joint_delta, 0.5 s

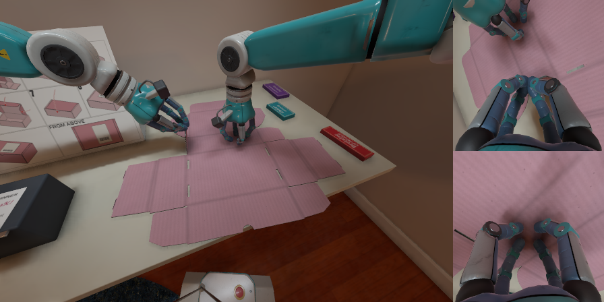R joints 68 6 -76 49 69 -75 44, 506 -41 15, 1 0 -100, 98 22 1, 25, tips 0 -19 123, 19 0 123, 0 20 123, -16 0 123. L joints 52 53 -73 103 -110 35 -96, 472 101 83, 27 -56 -79, -91 -42 -1, 0, tips 0 6 124, 7 0 124, 0 -7 124, -5 0 123. Torso joints 512. Base. Head 2 46. Camera 164 -30 311, 69 5 -72, 4 -100 -3

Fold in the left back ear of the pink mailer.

R493495498482502505485506t500498501i510500503m500505503r495500501 L512403473363630493281500t500483490i475500484m500523485r521500485 B500500500
